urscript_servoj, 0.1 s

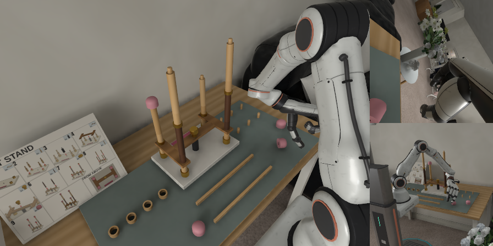R joints 36 35 107 -79 99 81, 276 -383 117, -55 14 -82, -58 -77 25, 37, tips 21 26 176, 21 107 178, 9 62 105, -14 57 94, -31 56 84. Torso joints 496. Base. Camera 84 351 781, 62 -45 -65, -65 -76 -9
servoj([0.6240, 0.6175, 1.8655, -1.3795, 1.7244, 1.4211])
rq_move(185)
set_thumb([0.021, 0.026, 0.176])
set_index([0.021, 0.107, 0.178])
set_middle([0.009, 0.062, 0.105])
set_ring([-0.014, 0.057, 0.094])
set_little([-0.031, 0.056, 0.084])
set_torso([0.496])
set_base([0.000, 0.000, 0.0000])

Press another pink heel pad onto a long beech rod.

servoj([0.6599, 0.6464, 1.7994, -1.2998, 1.8026, 1.4131])
rq_move(186)
set_little([-0.030, 0.056, 0.084])
set_base([0.000, 0.000, 0.0002])
